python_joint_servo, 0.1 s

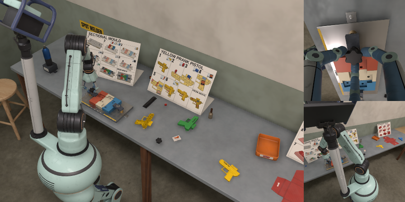R joints -35 29 106 -9 39 78, 373 275 76, -1 -1 -100, 80 -60 0, 29, tips 0 -25 146, 18 12 146, -18 12 146. Torso joints 254. Base. Camera -675 -955 1444, 59 42 -68, 58 -82 0
arm.servo_j([-0.612, 0.500, 1.857, -0.151, 0.677, 1.367])
arm.gripper.move(0.029)
arm.move_thumb(0.000, -0.025, 0.146)
arm.move_index(0.018, 0.012, 0.146)
arm.move_middle(-0.018, 0.012, 0.146)
torso.move(0.254)
base.move(0.000, 0.000, 0.000)

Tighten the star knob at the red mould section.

arm.servo_j([-0.620, 0.499, 1.861, -0.158, 0.679, 1.893])
arm.gripper.move(0.015)
arm.move_thumb(0.000, -0.011, 0.140)
arm.move_index(0.002, -0.001, 0.137)
arm.move_middle(0.000, -0.003, 0.135)
